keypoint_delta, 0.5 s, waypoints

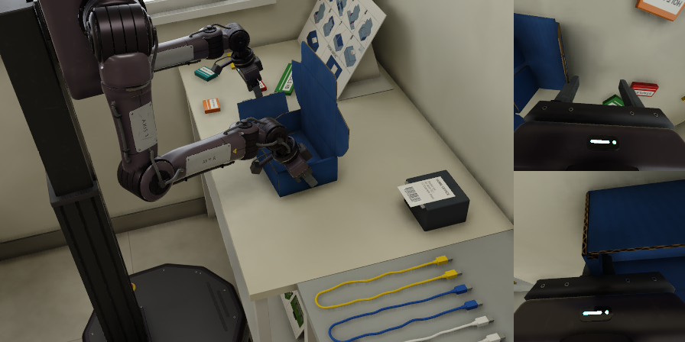R 59 1073 1225, 45 88 16, -32 0 95, 9. L -86 1041 1608, 20 98 6, -35 1 94, 75. Base. Camera 1099, -5 64 76, 100 8 0

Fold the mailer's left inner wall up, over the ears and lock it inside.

R496519497504497505507497496 L498464422561492497552471486 B500500500
